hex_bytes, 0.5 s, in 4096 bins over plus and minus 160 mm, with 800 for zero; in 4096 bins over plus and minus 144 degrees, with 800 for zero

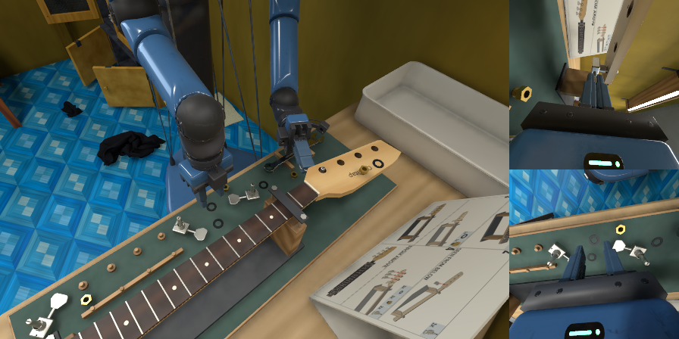R -68 538 352, 0 100 0, 75 0 66, 35. L 146 497 410, 17 2 -98, 0 -100 -2, 4. Base. Camera 605, 4 78 62, 100 -6 0

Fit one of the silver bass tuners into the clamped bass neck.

8008008008008008009F880385C8087F77FF7FCFFF800800800
